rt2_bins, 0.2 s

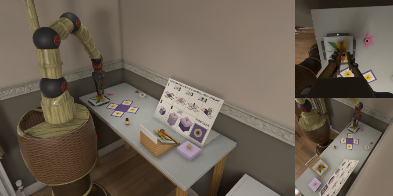R 269 491 72, 0 -1 -100, 90 43 -1, 20. Base. Camera 233 -1002 813, 24 84 -48, 96 -27 1

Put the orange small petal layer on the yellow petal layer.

0 127 128 122 128 128 128 225 128 128 128
